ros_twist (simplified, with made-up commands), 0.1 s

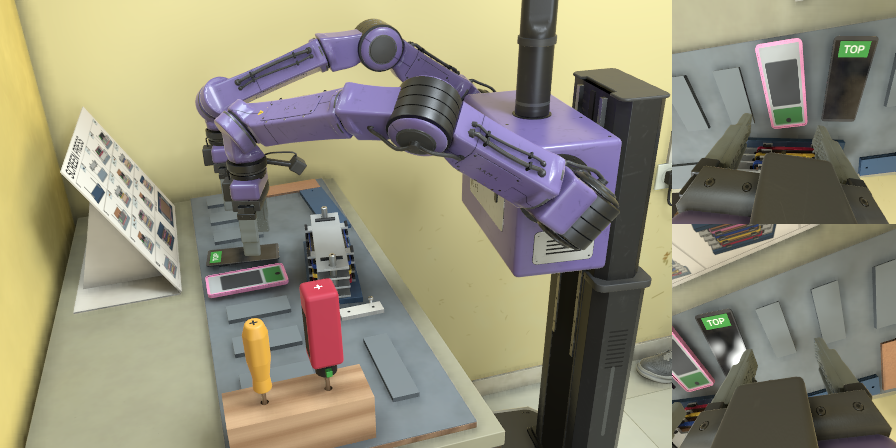R 622 -180 105, 0 0 -100, -1 -100 0, 76. L 571 39 114, 0 0 -100, -19 -98 0, 81. Base. Camera 514 1118 662, -7 -89 -45, -99 11 -6

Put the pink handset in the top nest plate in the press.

right_twist: {linear: {x: 0.000, y: 0.000, z: 0.000}, angular: {x: 0.00, y: 0.00, z: 0.00}}
right_gripper: {position: 0.076}
left_twist: {linear: {x: 0.060, y: -0.005, z: -0.091}, angular: {x: 0.01, y: 0.04, z: 0.62}}
left_gripper: {position: 0.081}
cmd_vel: {linear: {x: 0.000, y: 0.000}, angular: {z: 0.00}}
